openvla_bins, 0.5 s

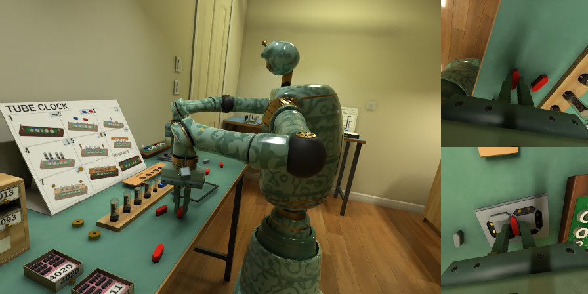R -208 26 1170, -11 97 23, -98 -14 12, 24. L -109 168 684, -11 96 24, -99 -13 5, 13. Base. Camera 365, 11 -96 -24

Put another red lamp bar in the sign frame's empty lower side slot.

188 94 108 130 112 124 76 121 63 163 123 178 142 21 128 128 128
